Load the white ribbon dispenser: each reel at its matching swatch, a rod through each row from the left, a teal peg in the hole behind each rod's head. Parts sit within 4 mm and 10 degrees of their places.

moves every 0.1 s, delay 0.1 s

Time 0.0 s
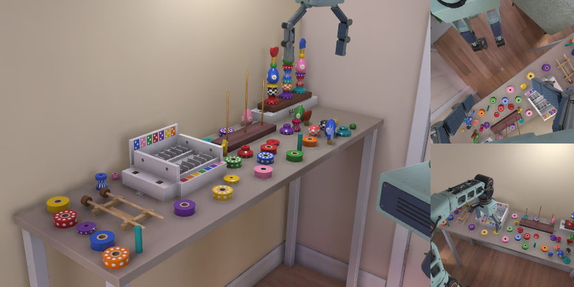C521 R557560536500600500412500453138e614472471

hold
B501501500
B503505500
B506511500
B509517500
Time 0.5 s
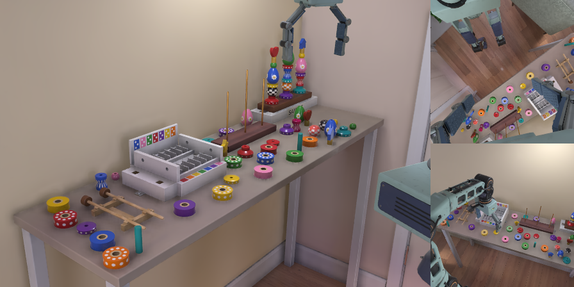C521 R555560536499600500412500453138e613472471

B512522500
B514526500
B516529500
B518531500
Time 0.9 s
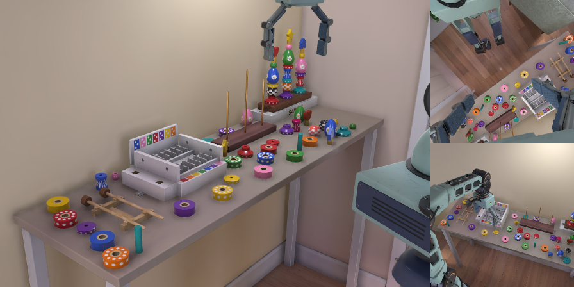C521 R544560536500600500412500453138e603472471

B519534500
B519536501
B519536501
B520535500
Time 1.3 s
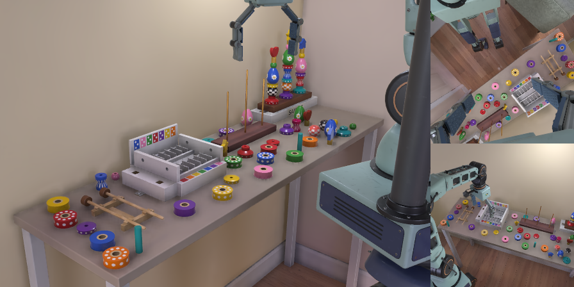C521 R524560536500600500412500453138e582472472

B519534500
B517531500
B516528500
B514525500
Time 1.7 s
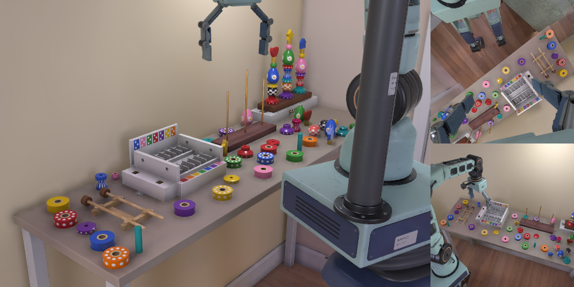C521 R508560536500600500412500453138e565472472

B512521500
B509517500
B506511500
B503506500
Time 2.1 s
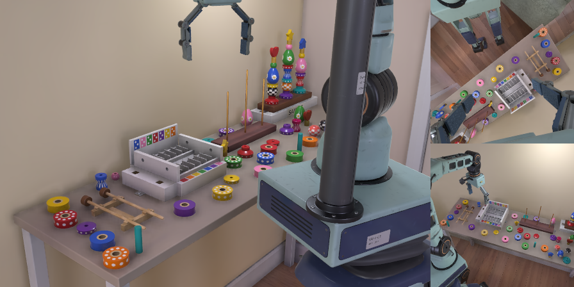C521 R499560536500600500412500453138e557472472

hold
hold
hold
hold
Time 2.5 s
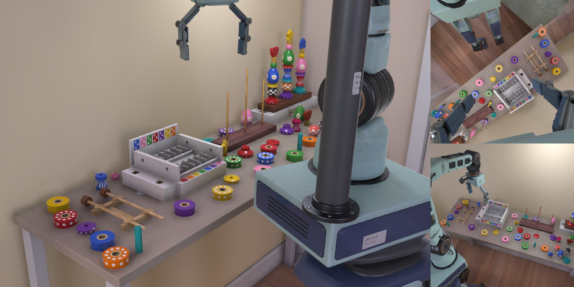C521 R499560536500600500412500453138e556472472

hold
R499504506
R498510515501499501500
R497518527503497504500
R496524537505495506460
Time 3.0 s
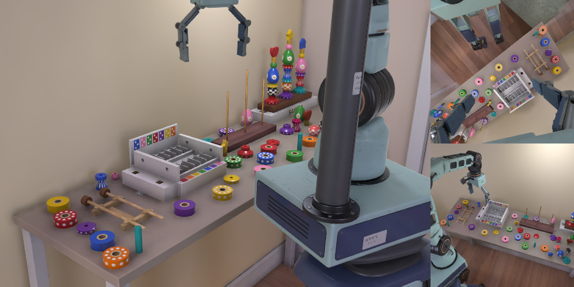C521 R498562539499600501412499452138e554472474

R496528543507493507460
R495531546508492508460
R495532545509492509460
R495532545510493509460
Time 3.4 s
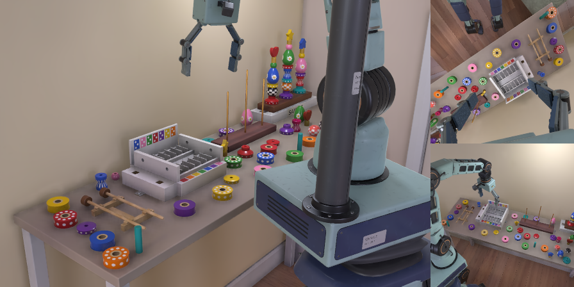C521 R496574557489599508417495444119e548474482

R496532544510493509463
R496534544510493508500
R496535543510493508500
R495535542511493508500
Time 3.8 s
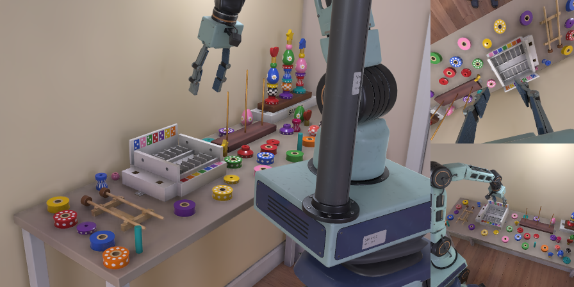C521 R493590579473594520426493433068e542480498

R496537541511493507500
R496539538511493507500
R496542536511493507500
R497543533511494507500
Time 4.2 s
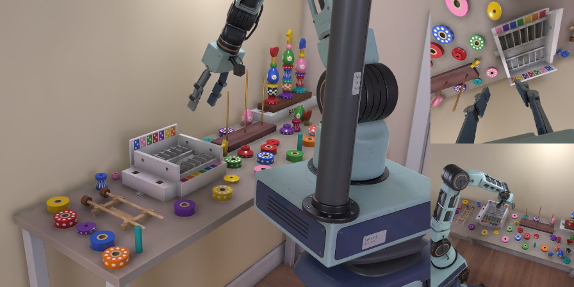C521 R491605594462588529433496426068e544487512

R498543526510494506500
R499538519508496505500
R499525511505498504500
R499514505
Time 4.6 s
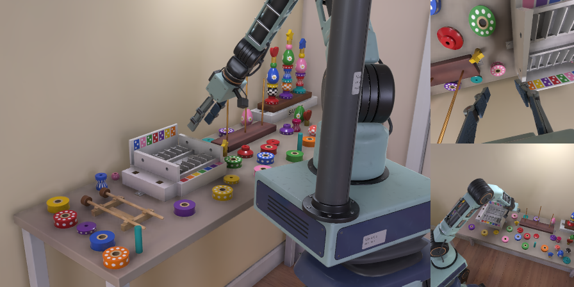C521 R490624605453581536440500420068e560503533

R499507501
R499504500
R500502500
hold
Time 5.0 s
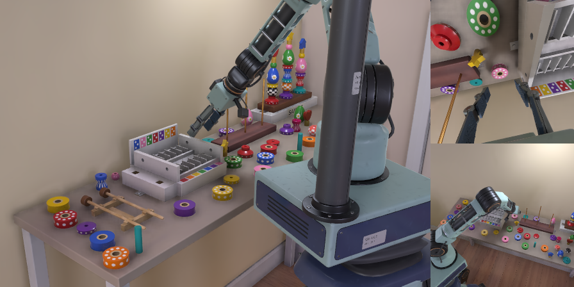C521 R490628607451579537440501420068e565508538

hold
hold
hold
R498506501
R497512502
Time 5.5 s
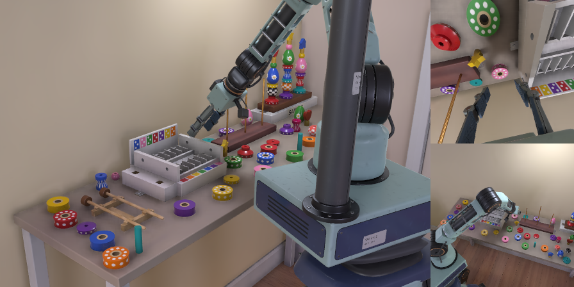C521 R490628607451579537440501420068e566508538

R497521503
R498525503500500501500
R499525501
R500520500
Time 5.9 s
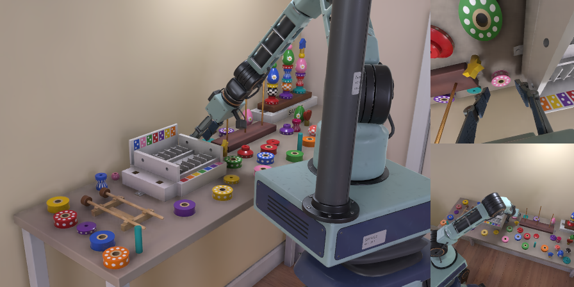C521 R488638608451579537440500420068e567516543

R500512500
R500507500500500500478
R500504500
R500502500
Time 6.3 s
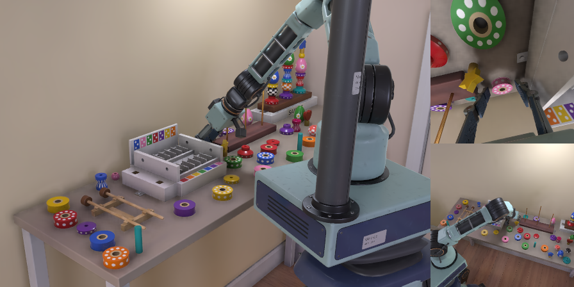C521 R488643608450579537440500420064e570522546

hold
hold
hold
hold
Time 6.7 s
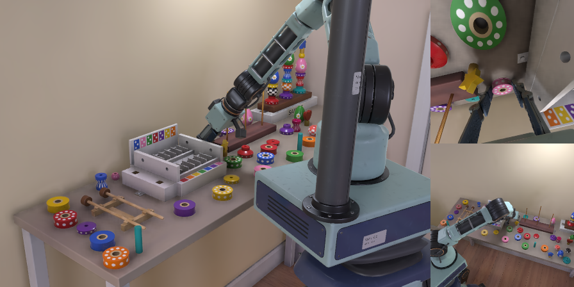C521 R488643608450579537440500420052e570523546

R500494499
R500486499
R501478500496503502500
R501474500491505504500
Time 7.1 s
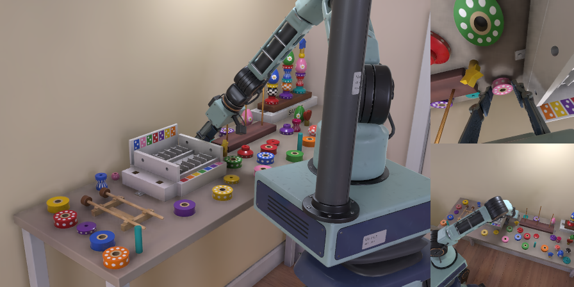C521 R488639607450579537440499420052e569520545

R500474499487506506500
R499475498485508507500e470476484
R500477498485508506500
R500478496485508505500
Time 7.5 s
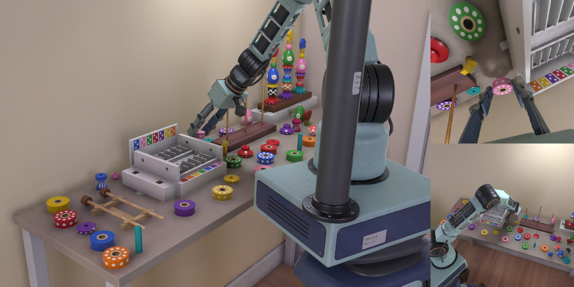C521 R488628607446580526433478429052e559509538

R501480494485508505500
R501480492485508505500
R501482489484508504500
R500484487484508504500
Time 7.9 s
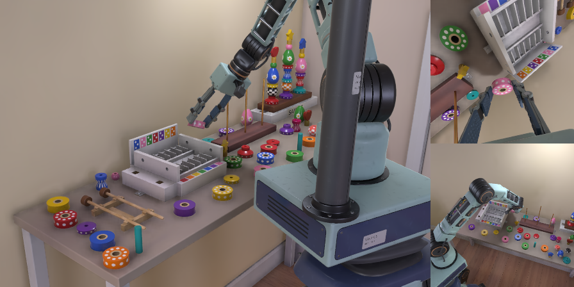C521 R489619604443581514427458446052e553503534

R501486485484508503500
R501489483484508503500
R500492481483508502500
R500496480483508502500
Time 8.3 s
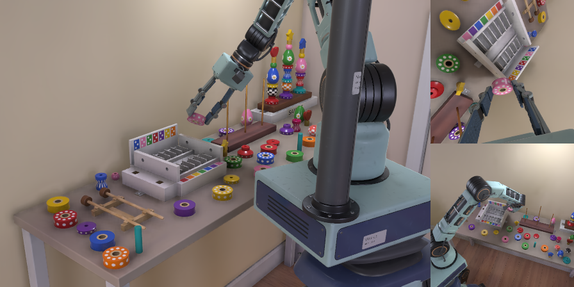C521 R489613597441581501424444468052e551501531

R500498480484508501500
R500499479483508501500
R498499479483507501500
R496499479483507500500
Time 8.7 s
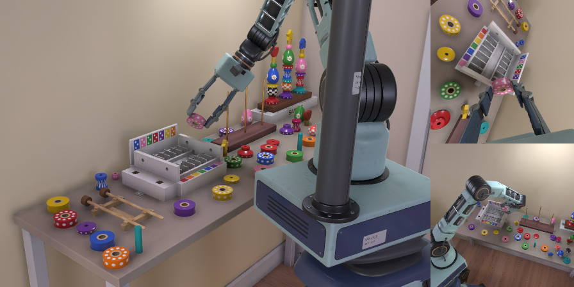C521 R489612586439578487422438496052e550501531

R493499480483507499500
R491499481483507498500
R489499483484507498500
R487499484484507498500
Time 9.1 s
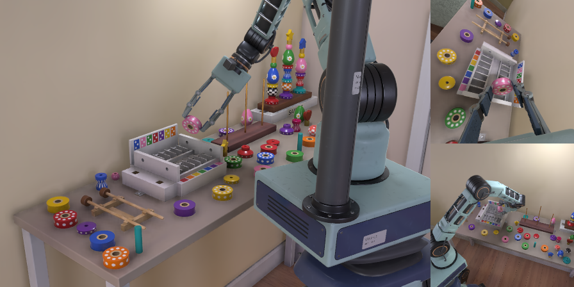C521 R486612579439575475421441517052e548502531

R485499485483507498500
R483499487483507497500
R481499490484506496500
R480499491484506496500
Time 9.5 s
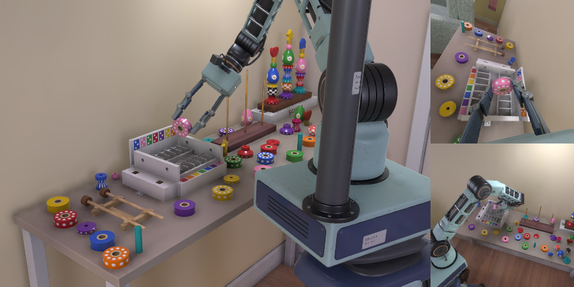C521 R478611572440570462421455542052e542507534

R480500492484506496500
R479501492483506495500
R479502493484506495500
R480505494486505495500
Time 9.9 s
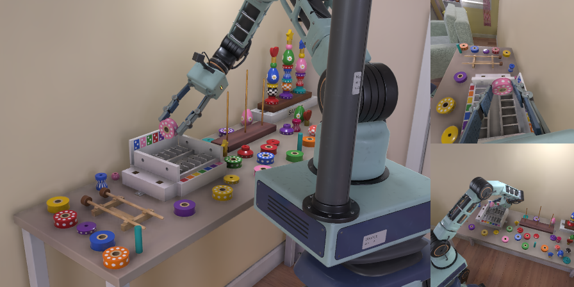C521 R470611569441565452422471556052e538512536

R484512496491503497500
R487518498495502499500
R492517500
R496513501499501500500
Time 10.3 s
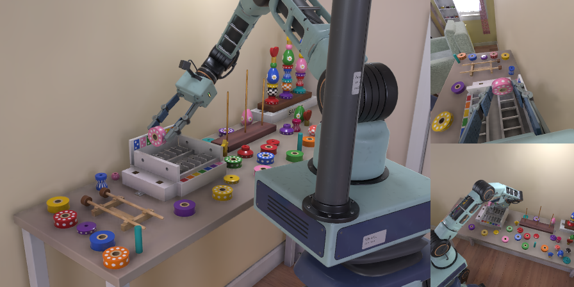C521 R464617567442561446424482562052e533520540

R499507501
R500504500
hold
hold
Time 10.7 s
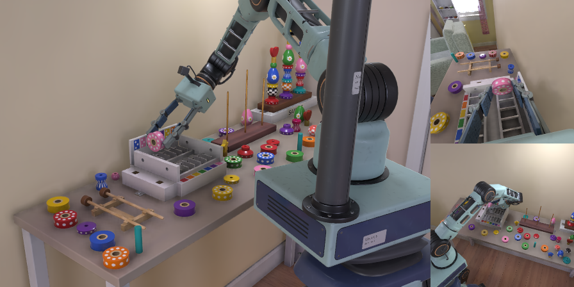C521 R463620567441561446424483563052e532524541

R500500501
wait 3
R500501500
R500503501
R499505501
R499506501
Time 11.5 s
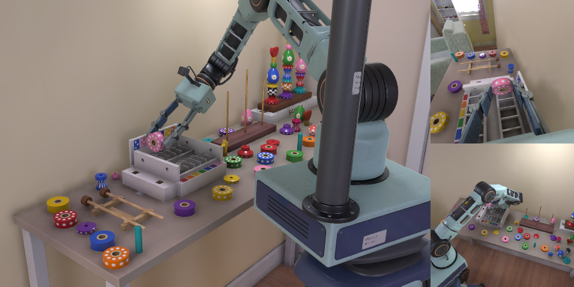C521 R463621568441561446424483563052e532525542

R500506501501500499500
R500505502
R499505502
R499505502
